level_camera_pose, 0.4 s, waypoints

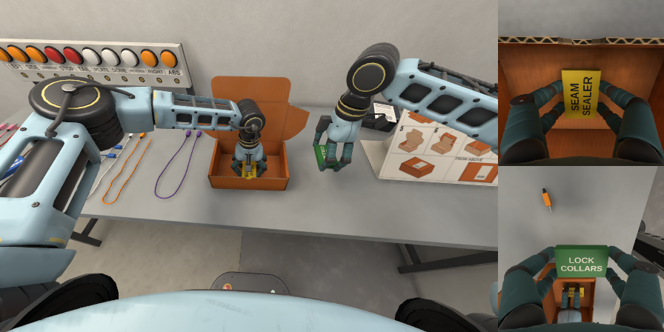R 212 354 306, 0 100 0, -4 0 -100, 69, tips 19 -41 131, 19 44 131, -19 43 131, -19 -42 131. L 0 481 346, 0 100 0, -100 0 4, 44, tips 19 30 131, 19 -30 131, -19 -30 131, -19 30 131. Base. Head 4 53. Camera 500, 0 80 60, 100 0 0
R553588326500600500496500400069t500500500i500500500m500500500r500500500 L500620336500600500400500504044t500500500i500500500m500500500r500500500 B500500500 E500500

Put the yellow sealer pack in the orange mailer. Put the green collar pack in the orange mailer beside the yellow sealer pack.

R553588326500600500496500400054t500511499i500484499m500483499r500515499 L500621336500600500400500504030t500490498i500515497m500516496r500484496
